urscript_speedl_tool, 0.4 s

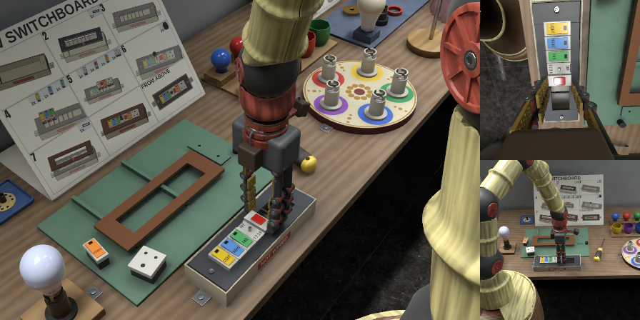R 29 684 611, -1 100 -1, -78 0 63, 43. Camera 1533, -1 68 73, 100 1 0

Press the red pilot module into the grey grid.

speedl(in_tool([0.001, 0.001, 0.013, 0.00, 0.00, 0.00]), a=5)
rq_move(190)
